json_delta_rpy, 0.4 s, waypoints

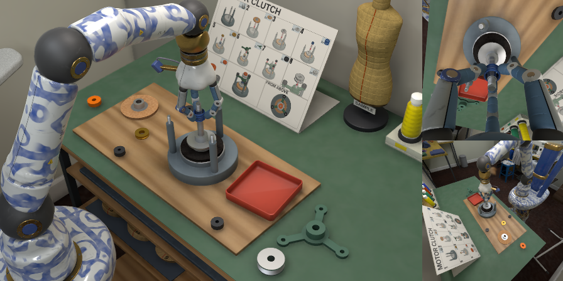R 517 -10 965, 0 1 -100, 100 -3 0, 23, tips 0 -20 146, 16 9 146, -17 10 146. Base. Camera -227 -881 1872, 50 56 -66, 71 -70 -5

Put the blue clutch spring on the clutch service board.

{"arm": {"position": {"x": -1.4, "y": 5.1, "z": 59.7}, "rotation": {"roll": 0.0, "pitch": 0.0, "yaw": 0.5}, "grip": 0.06, "thumb": {"thumb_x": 0.0, "thumb_y": 6.3, "thumb_z": -3.1}, "index": {"index_x": -8.6, "index_y": -4.4, "index_z": -4.1}, "middle": {"middle_x": 7.6, "middle_y": -4.3, "middle_z": -3.7}}, "base": {"forward": -0.2, "left": 0.0, "turn_left": 0.0}}
